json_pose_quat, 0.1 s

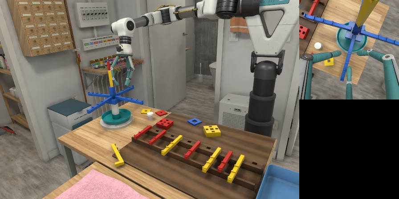R 436 -581 1023, 28 7 -96, -10 -99 -10, 50, tips 0 -31 199, 27 15 200, -27 16 199. Base. Camera 1140 169 1339, -71 -59 -38, -61 79 -7
{"arm": {"position": [0.436, -0.581, 1.023], "rotation": [0.041, -0.988, 0.054, -0.141], "gripper": 0.050, "thumb": [0.000, -0.031, 0.199], "index": [0.027, 0.015, 0.200], "middle": [-0.027, 0.016, 0.199]}, "base": [0.000, 0.000, 0.000]}

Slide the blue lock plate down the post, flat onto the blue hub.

{"arm": {"position": [0.424, -0.543, 1.032], "rotation": [0.023, -0.981, 0.158, -0.113], "gripper": 0.049, "index": [0.026, 0.015, 0.200], "middle": [-0.027, 0.015, 0.199]}}
